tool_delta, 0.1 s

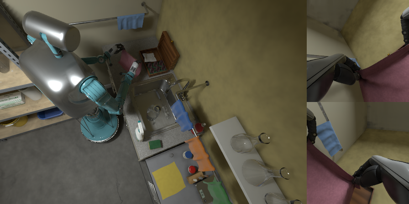R 34 1094 862, 43 39 81, 26 -92 30, 0, tips 16 42 125, 22 50 126, 5 46 125. L -115 1093 991, 75 39 54, -26 92 -30, 0, tips 14 -56 118, 23 -53 125, 4 -54 125. Base. Camera 1278, 14 91 40, 99 -15 0

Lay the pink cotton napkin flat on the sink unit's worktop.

R496491519505500501500t503533482i495477488m501489493 L496510519495500500500t504487493i496520490m501511494 B500500500
